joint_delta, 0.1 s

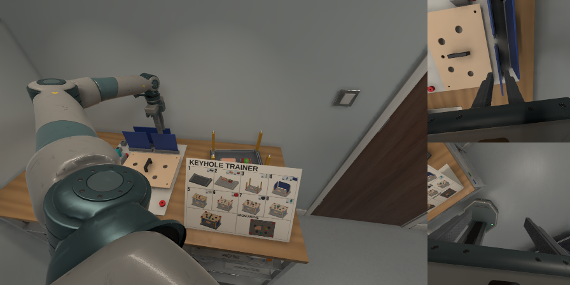R joints 130 47 -99 116 -57 97 -112, 467 -233 502, 0 0 -100, 0 -100 0, 128. L joints 66 94 -78 79 -86 78 117, 392 789 182, 0 0 -100, 74 67 0, 26. Torso joints 840. Base. Head 47 41. Camera 111 64 723, 51 55 -66, 74 -68 0

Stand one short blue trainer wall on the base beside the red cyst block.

L492493492493501486499500 B500500500
